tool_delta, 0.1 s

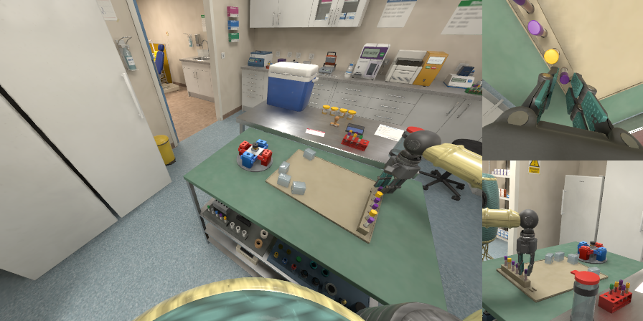R 625 548 467, 1 100 0, -5 0 100, 26. Base. Head -12 40. Camera 641, -1 64 77, 100 1 0

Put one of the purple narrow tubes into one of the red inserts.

R498500501500500500500 B500500500 E500500
